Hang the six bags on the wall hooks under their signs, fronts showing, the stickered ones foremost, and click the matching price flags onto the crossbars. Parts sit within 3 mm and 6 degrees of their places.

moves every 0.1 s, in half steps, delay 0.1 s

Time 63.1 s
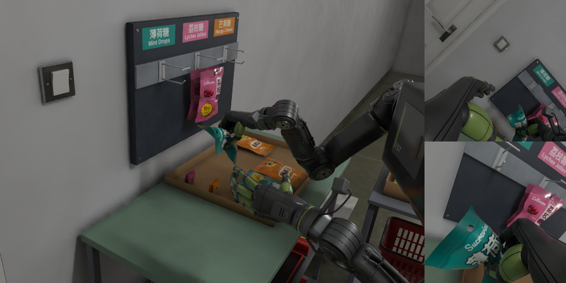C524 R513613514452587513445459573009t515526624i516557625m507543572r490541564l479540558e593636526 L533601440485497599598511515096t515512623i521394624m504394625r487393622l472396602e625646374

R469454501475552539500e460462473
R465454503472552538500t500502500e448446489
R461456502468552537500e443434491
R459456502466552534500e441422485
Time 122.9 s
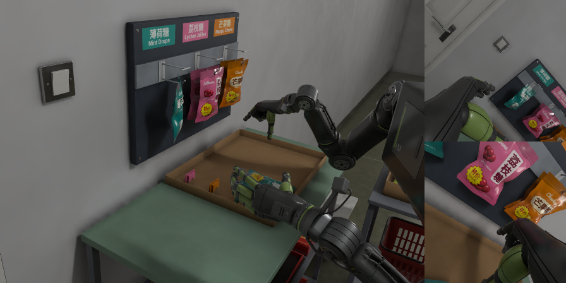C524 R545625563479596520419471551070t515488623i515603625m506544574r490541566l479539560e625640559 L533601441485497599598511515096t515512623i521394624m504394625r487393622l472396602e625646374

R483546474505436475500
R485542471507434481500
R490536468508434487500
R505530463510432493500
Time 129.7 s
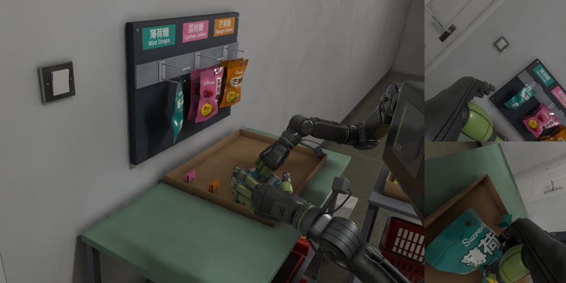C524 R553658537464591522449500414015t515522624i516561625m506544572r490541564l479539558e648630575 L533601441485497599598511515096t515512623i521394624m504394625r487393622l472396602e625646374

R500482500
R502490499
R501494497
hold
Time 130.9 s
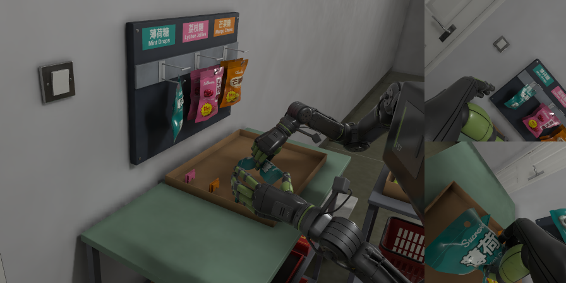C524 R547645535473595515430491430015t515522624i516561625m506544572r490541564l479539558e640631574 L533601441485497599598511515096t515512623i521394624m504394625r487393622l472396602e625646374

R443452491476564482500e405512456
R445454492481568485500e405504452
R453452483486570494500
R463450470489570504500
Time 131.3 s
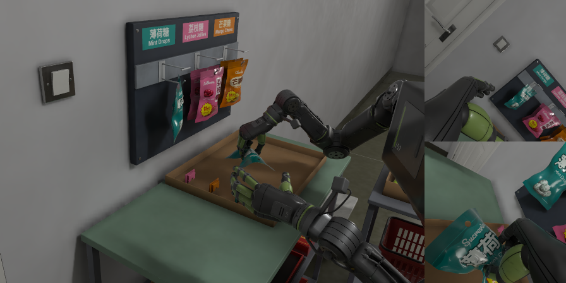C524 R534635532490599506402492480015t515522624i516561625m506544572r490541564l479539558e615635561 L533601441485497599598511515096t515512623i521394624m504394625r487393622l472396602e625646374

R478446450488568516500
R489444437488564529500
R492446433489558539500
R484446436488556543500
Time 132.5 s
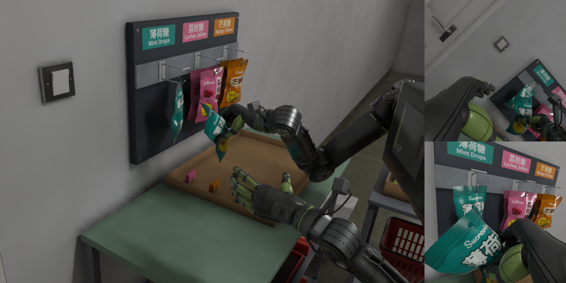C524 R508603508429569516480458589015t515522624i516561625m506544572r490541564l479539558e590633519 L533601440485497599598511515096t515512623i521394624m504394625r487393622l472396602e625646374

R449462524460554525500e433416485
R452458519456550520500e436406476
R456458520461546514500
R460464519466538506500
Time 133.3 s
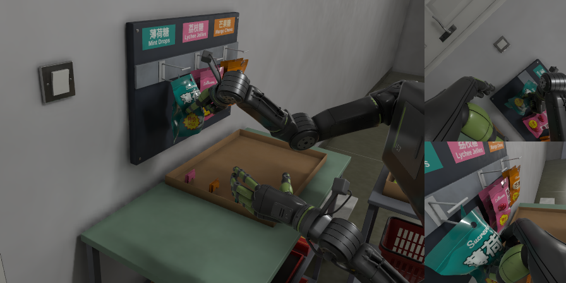C524 R489590516430565529538500592015t514522624i516561625m506544572r490541564l479539558e570601510 L533601440485497599598511515096t515512623i521394624m504394625r487393622l472396602e625646374

hold
hold
R503498501
hold
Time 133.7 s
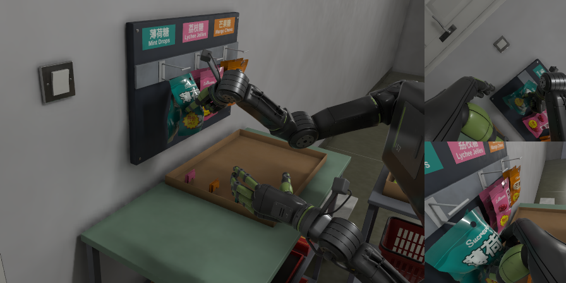C524 R489590516429565529538500593015t514522624i516561625m506544572r490541564l479539558e570601510 L533601440485497599598511515096t515512623i521394624m504394625r487393622l472396602e625646374

R504498505
R504498507
hold
hold
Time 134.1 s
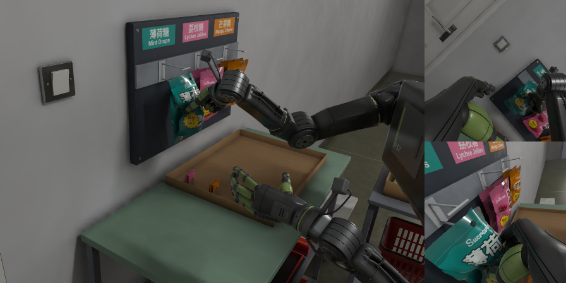C524 R490591517429565529538500593015t514522624i516561625m506544572r490541564l479539558e570601510 L533601440485497599598511515096t515512623i521394624m504394625r487393622l472396602e625646374

hold
hold
hold
hold
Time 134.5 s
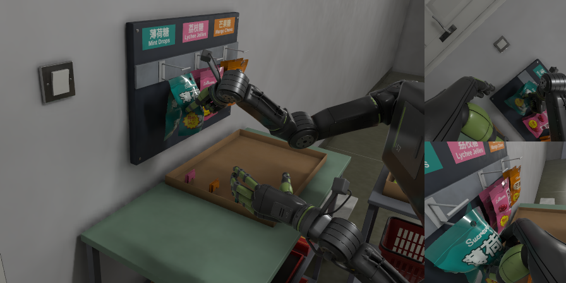C524 R490591517429565529538500593015t514522624i516561625m506544572r490541564l479539558e570601510 L533601440485497599598511515096t515512623i521394624m504394625r487393622l472396602e625646374

hold
hold
hold
hold
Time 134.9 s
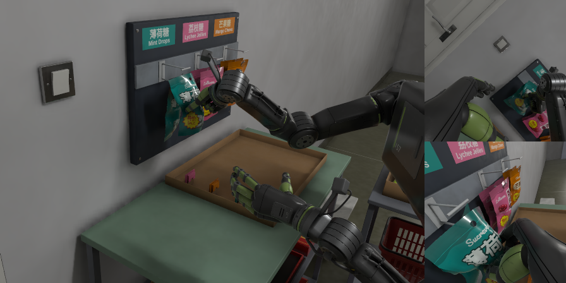C524 R490591517429565529538500593015t514522624i516561625m506544572r490541564l479539558e570601510 L533601440485497599598511515096t515512623i521394624m504394625r487393622l472396602e625646374

hold
hold
hold
hold
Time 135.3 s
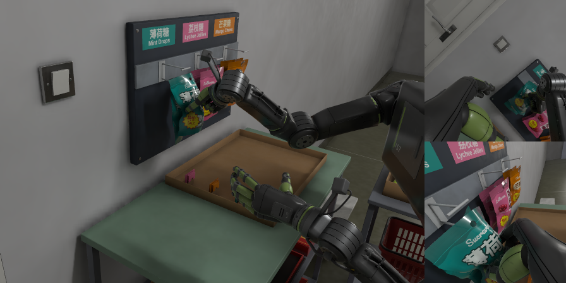C524 R490591517429565529538500593015t514522624i516561625m506544572r490541564l479539558e570601510 L533601440485497599598511515096t515512623i521394624m504394625r487393622l472396602e625646374

hold
hold
hold
hold
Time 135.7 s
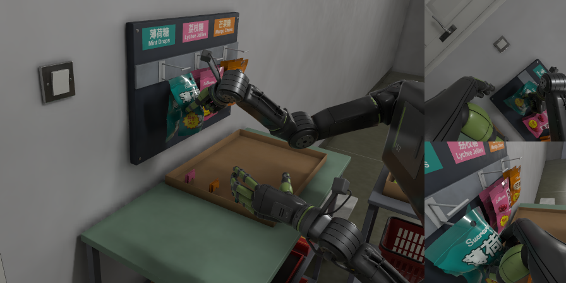C524 R490591517429565529538500593015t514522624i516561625m506544572r490541564l479539558e570601510 L533601440485497599598511515096t515512623i521394624m504394625r487393622l472396602e625646374

hold
hold
hold
hold
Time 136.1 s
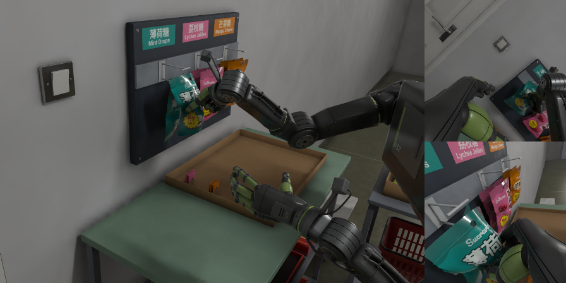C524 R490591517429565529538500593015t514522624i516561625m506544572r490541564l479539558e570601510 L533601440485497599598511515096t515512623i521394624m504394625r487393622l472396602e625646374

hold
hold
hold
hold
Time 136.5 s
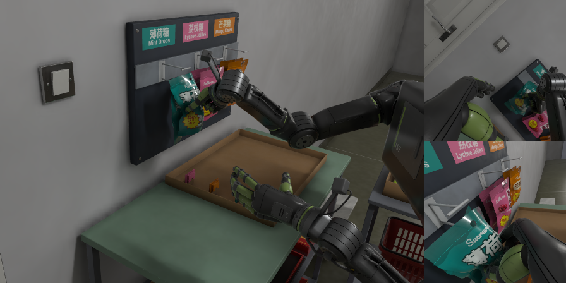C524 R490591517429565529538500593015t514522624i516561625m506544572r490541564l479539558e570601510 L533601440485497599598511515096t515512623i521394624m504394625r487393622l472396602e625646374

hold
hold
hold
hold
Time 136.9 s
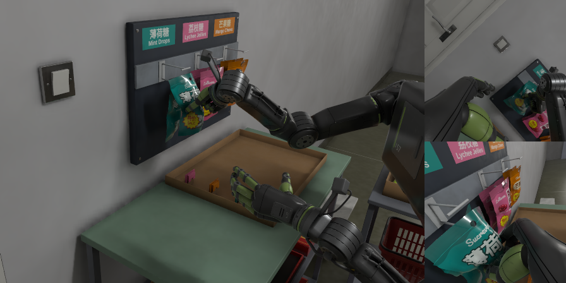C524 R490591517429565529538500593015t514522624i516561625m506544572r490541564l479539558e570601510 L533601440485497599598511515096t515512623i521394624m504394625r487393622l472396602e625646374

hold
hold
R497500509
R491502518e496492514
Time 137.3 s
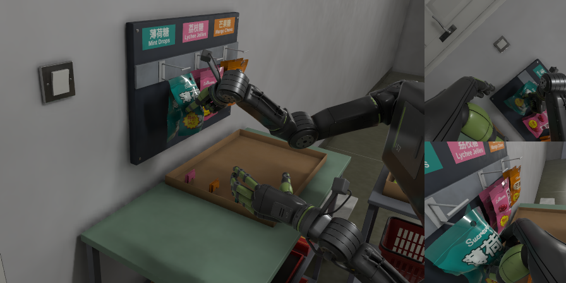C524 R489591517429565529538500593015t514522624i516561625m506544572r490541564l479539558e570601511 L533601440485497599598511515096t515512623i521394624m504394625r487393622l472396602e625646374

R488504521e495490518
R489506518e496492514
R490510514498502501500e497490511
R491510511499502503500e497492509
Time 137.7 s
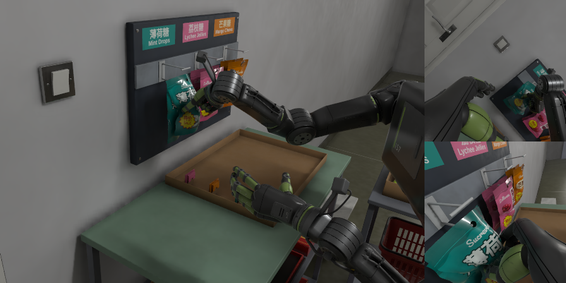C524 R486593521430565529538501592015t514522624i516561625m506544572r490541564l479539558e569599514 L533601441485497599598511515096t515512623i521394624m504394625r487393622l472396602e625646374

R490508509e497494505
R492508509501502502500e497492503
R492508507499504503500e497488503
R490508507499506504500e496484499
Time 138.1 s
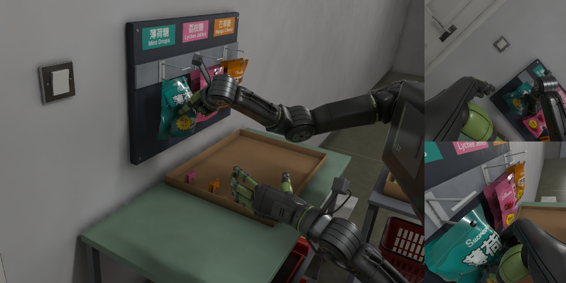C524 R483595522429564530540501592015t514522624i516561625m506544572r490541564l479539558e568598515 L533601440485497599598511515096t515512623i521394624m504394625r487393622l472396602e625646374

R484510509499510509500e493478492
R482506508498516513500e490464482
R483506505497516511500e492462473
R489502504499514509500e496464474
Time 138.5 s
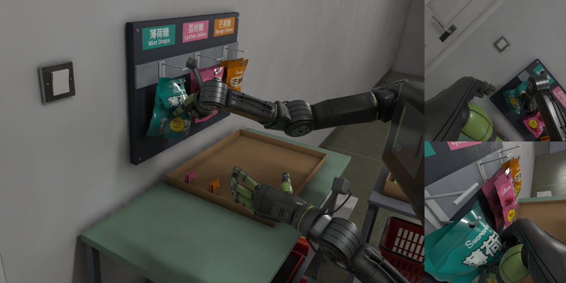C524 R479597524428559536548505587015t514522624i516561625m506544572r490541564l479539558e567593514 L533601441485497599598511515096t515512623i521394624m504394625r487393622l472396602e625646374

Re498478486
R503498501499502503500
R503498503
hold
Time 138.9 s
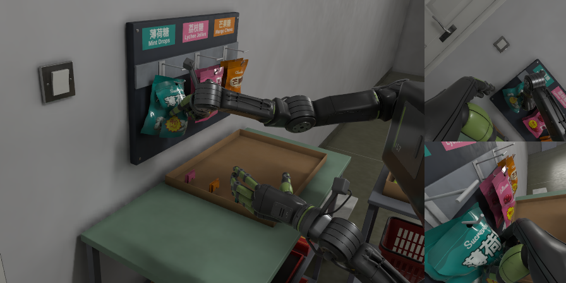C524 R478598524428557539552507585015t514522624i516561625m506544572r490541564l479539558e566589510 L533601440485497599598511515096t515512623i521394624m504394625r487393622l472396602e625646374

hold
hold
hold
hold
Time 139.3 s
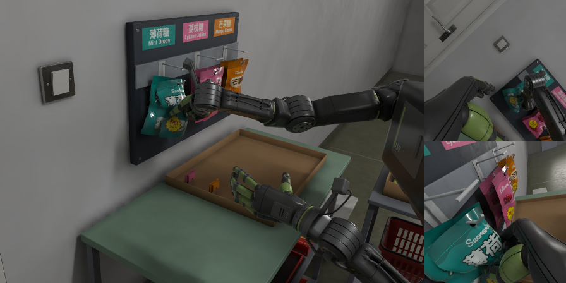C524 R478598524428557539552507585015t514522624i516561625m506544572r490541564l479539558e566589510 L533601440485497599598511515096t515512623i521394624m504394625r487393622l472396602e625646374

hold
hold
hold
hold
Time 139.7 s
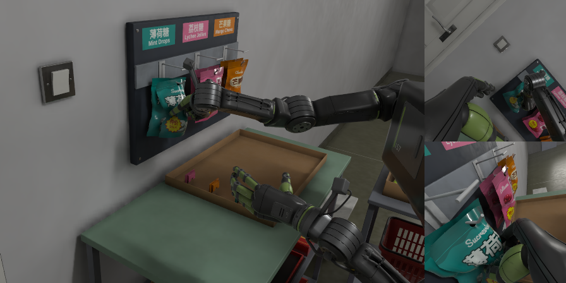C524 R478598524428557539552507585015t514522624i516561625m506544572r490541564l479539558e566589510 L533601440485497599598511515096t515512623i521394624m504394625r487393622l472396602e625646374

hold
hold
hold
hold
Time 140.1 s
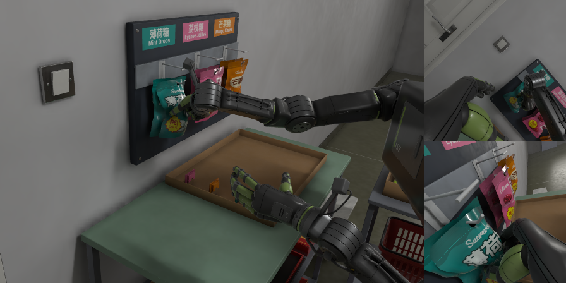C524 R478598524428557539552507585015t514522624i516561625m506544572r490541564l479539558e566589510 L533601440485497599598511515096t515512623i521394624m504394625r487393622l472396602e625646374

hold
hold
hold
hold
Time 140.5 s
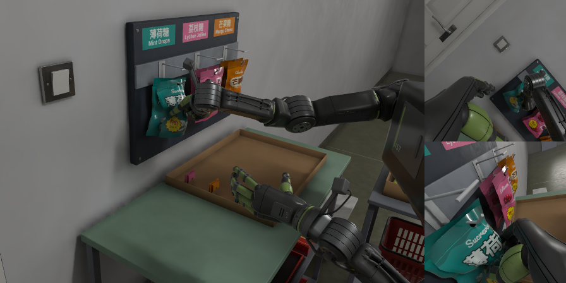C524 R478598524428557539552507585015t514522624i516561625m506544572r490541564l479539558e566589510 L533601440485497599598511515096t515512623i521394624m504394625r487393622l472396602e625646374

hold
hold
hold
hold
hold
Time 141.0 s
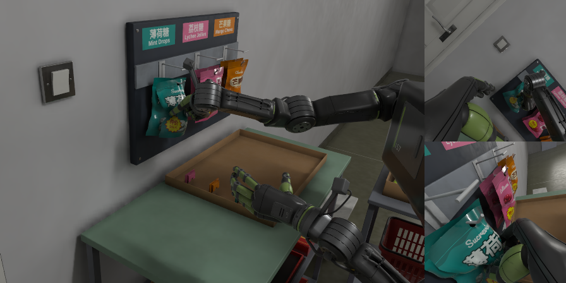C524 R478598524428557539552507585015t514522624i516561625m506544572r490541564l479539558e566589510 L533601440485497599598511515096t515512623i521394624m504394625r487393622l472396602e625646374

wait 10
Rt500497501i499505501r500500501
Rt500482502i498524503m500500501l500500501
Rt501470500i499539500m500500502r500500502
Rt501472498i500536497l500500501
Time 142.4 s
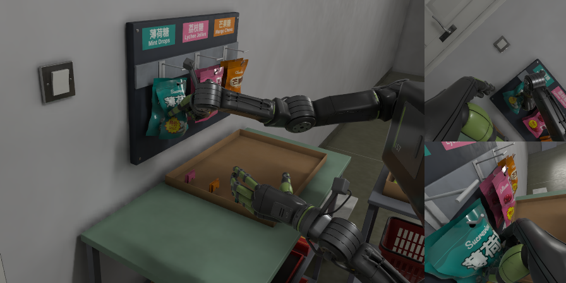C524 R478598524428557539552507585034t514511626i514576628m506544573r490541565l479539559e566589510 L533601440485497599598511515096t515512623i521394624m504394625r487393622l472396602e625646374

Ri501521496l500500501
hold
hold
hold
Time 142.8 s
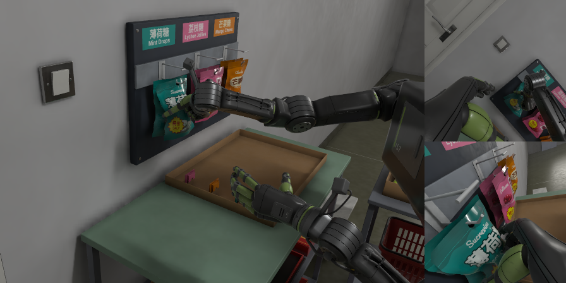C524 R478598524428557539552507585071t515488623i515605624m506544574r490541566l479539560e566589510 L533601440485497599598511515096t515512623i521394624m504394625r487393622l472396602e625646374

hold
hold
hold
hold
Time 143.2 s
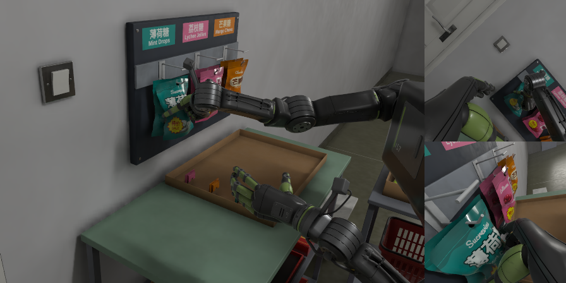C524 R478598524428557539552507585071t515488623i515605624m506544574r490541566l479539560e566589510 L533601440485497599598511515096t515512623i521394624m504394625r487393622l472396602e625646374

hold
hold
hold
hold
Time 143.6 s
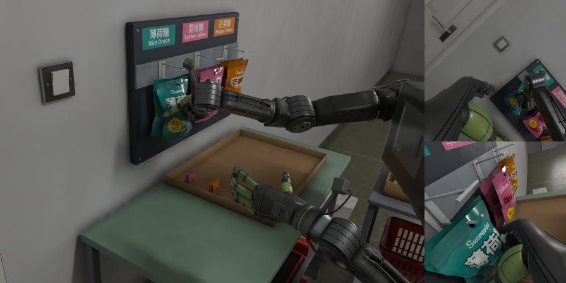C524 R478598524428557539552507585071t515488623i515605624m506544574r490541566l479539560e566589510 L533601440485497599598511515096t515512623i521394624m504394625r487393622l472396602e625646374

hold
hold
hold
hold
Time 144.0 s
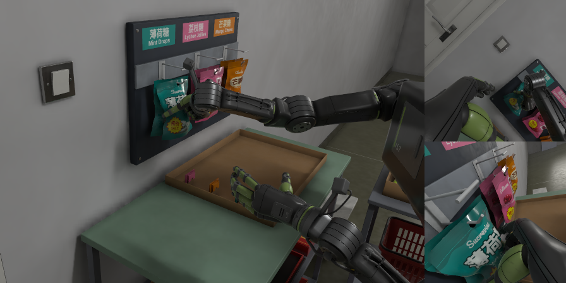C524 R478598524428557539552507585071t515488623i515605624m506544574r490541566l479539560e566589510 L533601440485497599598511515096t515512623i521394624m504394625r487393622l472396602e625646374

hold
hold
hold
hold
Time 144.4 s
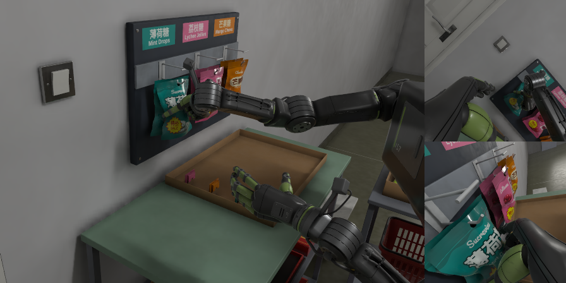C524 R478598524428557539552507585071t515488623i515605624m506544574r490541566l479539560e566589510 L533601440485497599598511515096t515512623i521394624m504394625r487393622l472396602e625646374

hold
hold
hold
hold
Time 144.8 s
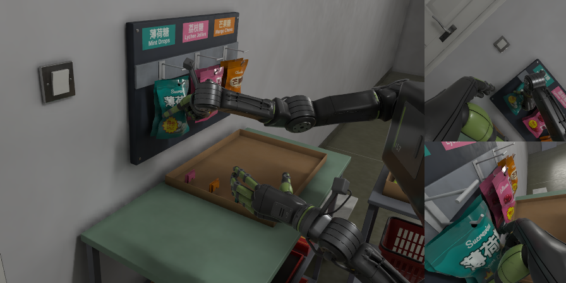C524 R478598524428557539552507585071t515488623i515605624m506544574r490541566l479539560e566589510 L533601440485497599598511515096t515512623i521394624m504394625r487393622l472396602e625646374

hold
hold
hold
hold
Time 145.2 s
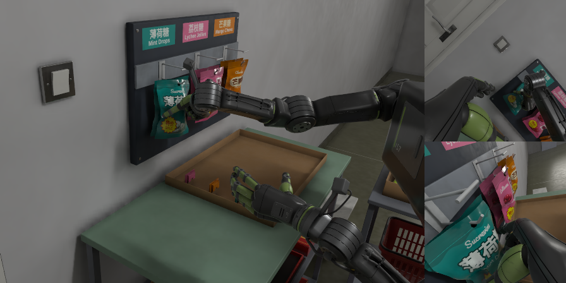C524 R478598524428557539552507585071t515488623i515605624m506544574r490541566l479539560e566589510 L533601440485497599598511515096t515512623i521394624m504394625r487393622l472396602e625646374

R508498500
R517498495
R531498486e503520522
R543500476e505528524
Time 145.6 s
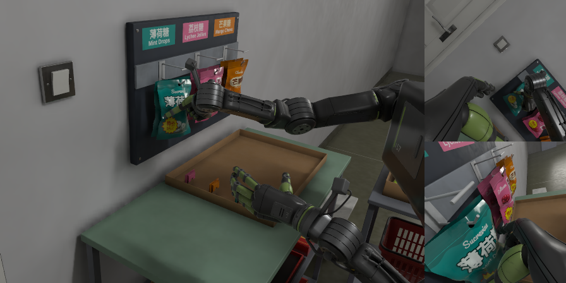C524 R481598522428557539552507585071t515488623i515605624m506544574r490541566l479539560e567592513 L533601440485497599598511515096t515512623i521394624m504394625r487393622l472396602e625646374

R547508471501492497500e514560498
R548514472501484491500e528584476
R545520484500474487500e531584492
R536528495500456485500e529572545
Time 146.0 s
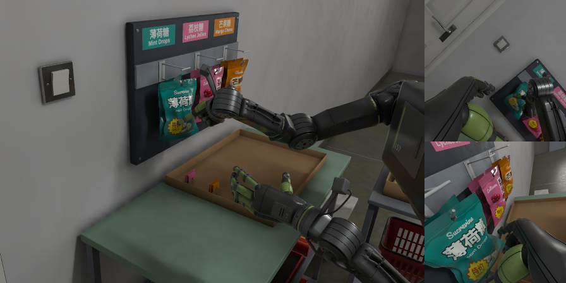C524 R491601516427561530542505591071t515488623i515605624m506544574r490541566l479539560e572607512 L533601440485497599598511515096t515512623i521394624m504394625r487393622l472396602e625646374

R529536497501438483500e533564584
R527542494507424481500e541560596
R531544484511418482500e548554594
R533540479515416481500e551544589
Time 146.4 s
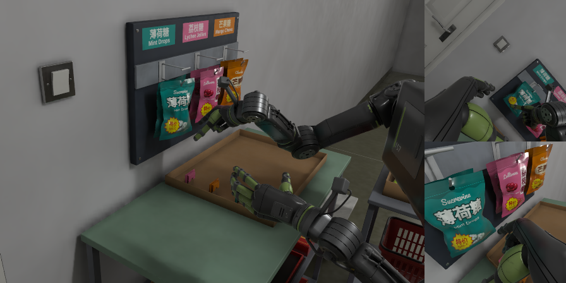C524 R496609513428569499497499600071t515488623i515605624m506544574r490541566l479539560e578618527 L533601441486497599598511515096t515512623i521394624m504394625r487393622l472396602e625646374

R533536477519416481500e549530583
R533534479524418482500e544514581
R536530480529420480500e536498575
R538528482533426479500e525486566
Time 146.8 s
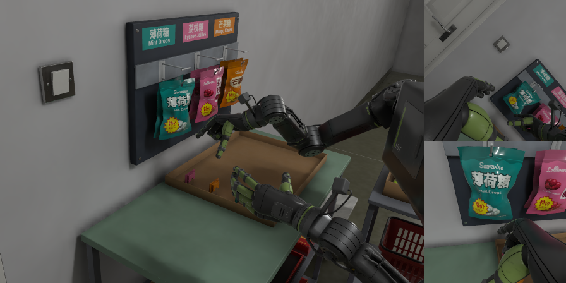C524 R504618507448581472438488578071t515488623i515605624m506544574r490541566l479539560e589625545 L533601441485497599598511515096t515512623i521394624m504394625r487393622l472396602e625646374

R539526486536430476500
R541526489538434473500
R542518493539438477500
R542508501538438482500
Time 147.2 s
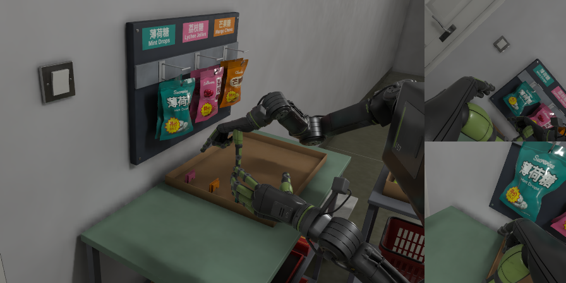C524 R514625504478595478406486531071t515488623i515605624m506544574r490541566l479539560e592621557 L533601441485497599598511515096t515512623i521394624m504394625r487393622l472396602e625646374

R542498514536438487500
R541490525531436492500
R541486531529436493500
R541486537526440490500
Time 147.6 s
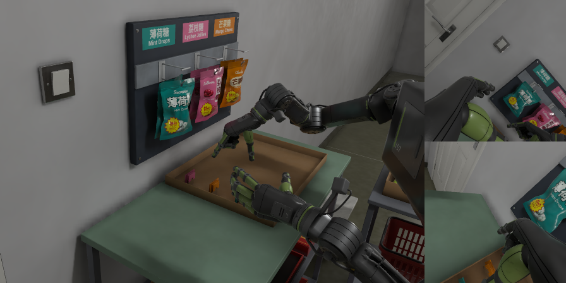C524 R525624509492600500403493475071t515488623i515605624m506544574r490541566l479539560e596611569 L533601441485497599598511515096t515512623i521394624m504394625r487393622l472396602e625646374

R540488542525442486500
R538490547524442484500
R535492552524444482500
R534496554521444481500
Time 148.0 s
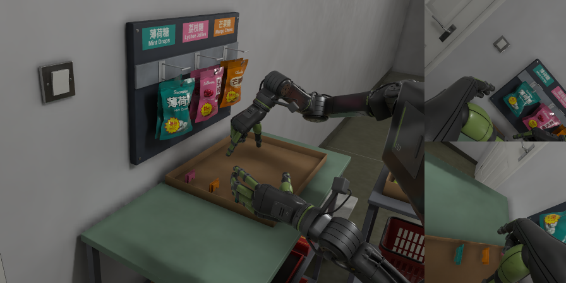C524 R532623519499599515420508441071t515488623i515605624m506544574r490541566l479539560e598605575 L533601441485497599598511515096t515512623i521394624m504394625r487393622l472396602e625646374

R532500557519444479500
R531504557516444478500
R532504555512442484500
R538502542503438495500
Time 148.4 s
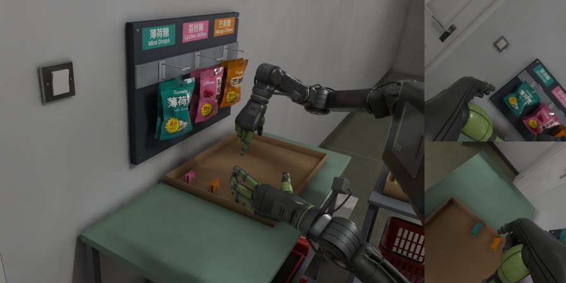C524 R540624533503595530459528413071t515488623i515605624m506544574r490541566l479539560e602599581 L533601441485497599598511515096t515512623i521394624m504394625r487393622l472396602e625646374

R542500533497434503500
R542502529492432507500
R542506527488430510500
R537508526488428514500
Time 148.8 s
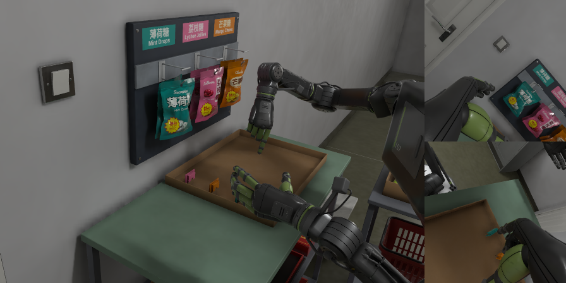C524 R547624539487596523500523403071t515488623i515605624m506544574r490541566l479539560e609599585 L533601441485497599598511515096t515512623i521394624m504394625r487393622l472396602e625646374

R535510525486424517500
R532514523486422517500
R529516520485420519500
R529514518486418521500
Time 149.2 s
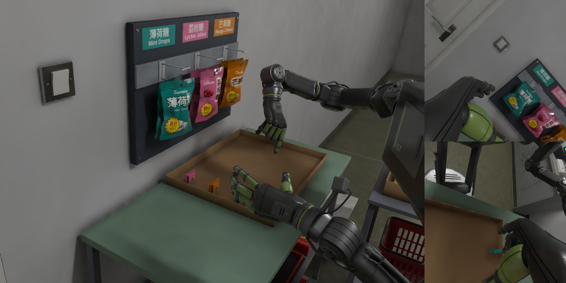C524 R554628544466594495557517420071t515488623i515605624m506544574r490541566l479539560e619599589 L533601441485497599598511515096t515512623i521394624m504394625r487393622l472396602e625646374

R528512514486422521500
R525508507487434519500
R520502502492452513500
R510498499495476506500
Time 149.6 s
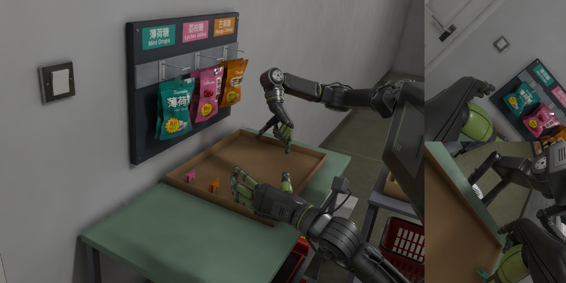C524 R559630545462587468586521454071t515488623i515605624m506544574r490541566l479539560e622600590 L533601441485497599598511515096t515512623i521394624m504394625r487393622l472396602e625646374

R503498497
Re499492503
R501498497502500499500
hold
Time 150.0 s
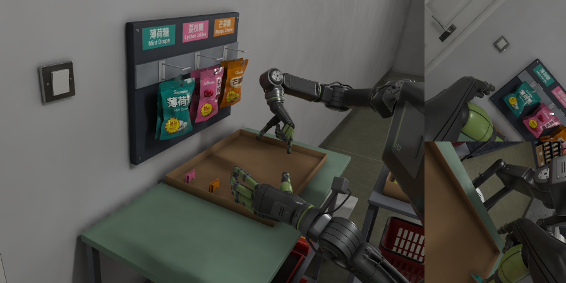C524 R559630545463587466588520456071t515488623i515605624m506544574r490541566l479539560e622599590 L533601441485497599598511515096t515512623i521394624m504394625r487393622l472396602e625646374

hold
hold
hold
R503496495
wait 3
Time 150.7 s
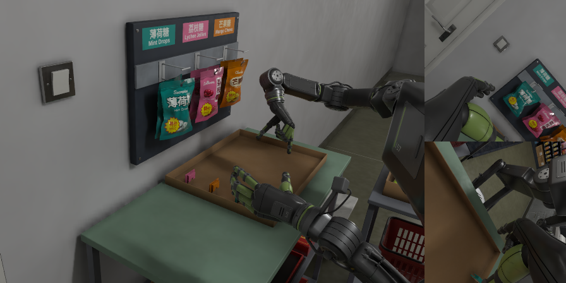C524 R559630545463587467588521456071t515488623i515605624m506544574r490541566l479539560e622599590 L533601441485497599598511515096t515512623i521394624m504394625r487393622l472396602e625646374

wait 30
Ri501501500m500500503
Ri504501500m499504520
Ri507500500m498520540
Ri507500501m500553545
Rm501555529
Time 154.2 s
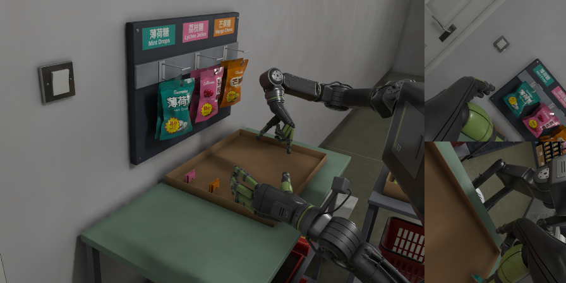C524 R559630545463587467588521456075t515488623i520603625m505554606r490541566l479539560e622599590 L533601441485497599598511515096t515512623i521394624m504394625r487393622l472396602e625646374

Rm502541509
Rm501518500
hold
hold
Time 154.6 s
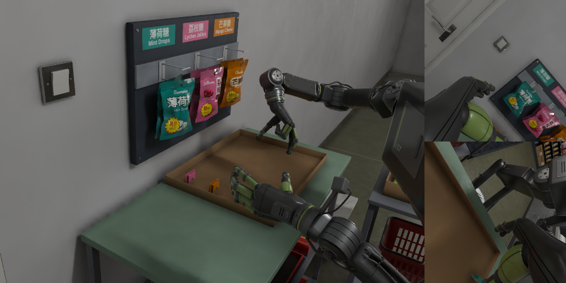C524 R559630545463587467588521456096t515488623i523606624m506606625r490541566l479539560e622599590 L533601441485497599598511515096t515512623i521394624m504394625r487393622l472396602e625646374

B503505498
B509517494
B516531489
B521541485
